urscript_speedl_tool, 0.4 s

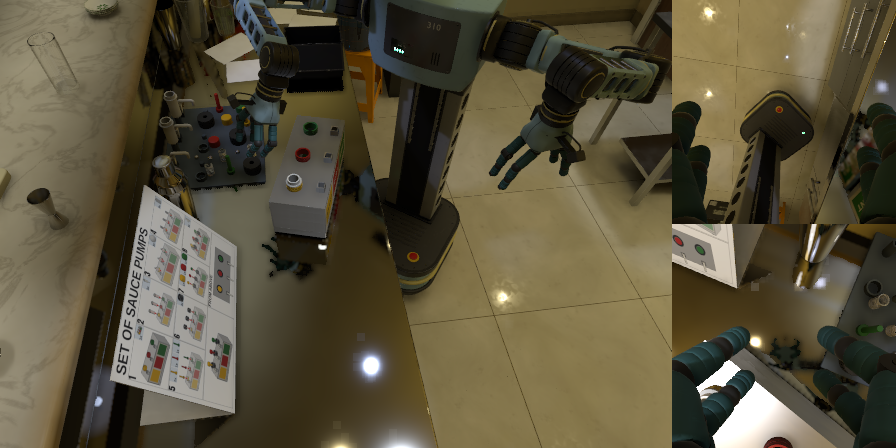R -205 772 826, -37 90 -22, -50 1 86, 46, tips 19 -31 131, 19 31 131, -19 30 131, -19 -31 131. L 381 662 634, 0 100 1, -96 0 -27, 112, tips 19 66 131, 19 -66 131, -19 -66 131, -19 66 131. Base. Camera 1000, 0 80 60, 100 0 0

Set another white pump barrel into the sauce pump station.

speedl(in_tool([0.101, 0.209, 0.039, -0.08, 0.01, 0.18]), a=5) # right
rq_move(149) # right
set_thumb([0.000, 0.000, 0.000]) # right
set_index([0.000, 0.000, 0.000]) # right
set_middle([0.000, 0.000, 0.000]) # right
set_ring([0.000, 0.000, 0.000]) # right
speedl(in_tool([0.000, 0.000, 0.000, 0.00, 0.00, 0.00]), a=5) # left
rq_move(0) # left
set_thumb([0.000, 0.000, 0.000]) # left
set_index([0.000, 0.000, 0.000]) # left
set_middle([0.000, 0.000, 0.000]) # left
set_ring([0.000, 0.000, 0.000]) # left
set_base([0.000, 0.000, 0.000])
